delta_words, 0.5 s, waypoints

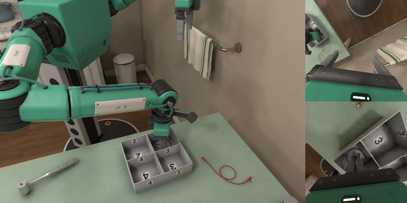R 9 560 474, -1 100 0, -13 0 -99, 5. L 104 268 743, 0 100 0, 37 0 93, 110. Camera 587, -3 62 78, 100 5 0

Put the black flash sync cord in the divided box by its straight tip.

R right 1 down 4 tipaway 0 close 5 L right 0
